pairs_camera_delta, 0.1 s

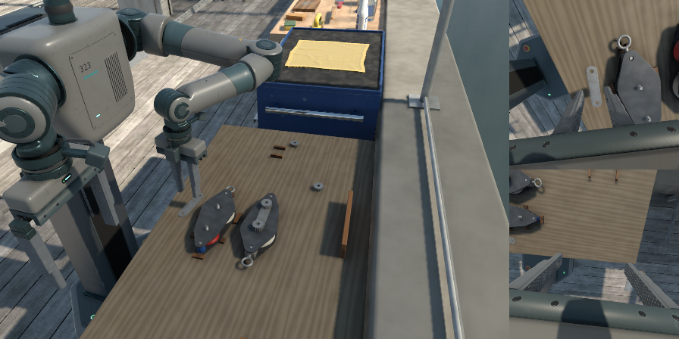R -281 129 640, 4 80 61, -32 58 -75, 128. L -183 55 1070, 4 80 60, 88 26 -40, 42. Base. Camera 739, -4 -80 -60

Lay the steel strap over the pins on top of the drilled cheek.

R: position x=+0 y=+0 z=+0 rotation rx=-0.1 ry=+0.0 rz=+0.0 | L: position x=-1 y=+5 z=-1 | base forward=+0 left=+0 turn_left=+0.0
